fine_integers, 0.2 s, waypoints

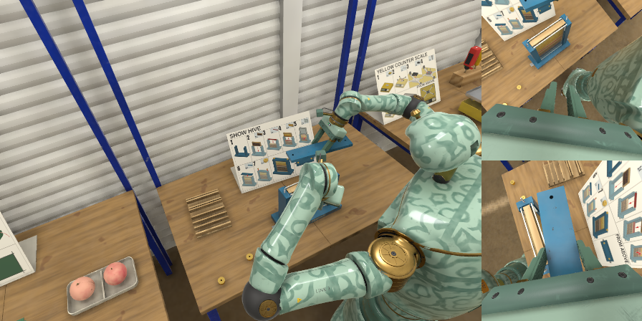R 511 -112 306, 24 46 -85, 88 -48 0, 57. L 301 191 440, 16 -44 -88, -94 -34 0, 20. Base. Camera 34 685 1139, 56 -45 -70, -70 -71 -9
51142,-11157,30563,-23898,-14226,-6668,5728,30110,19112,44050,22981,-16085,5759,2045,0,0,0

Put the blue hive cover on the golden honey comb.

49573,-6207,30509,-23254,-14990,-6608,4725,30106,19146,44051,22973,-16080,5770,2045,-9,-5,-1
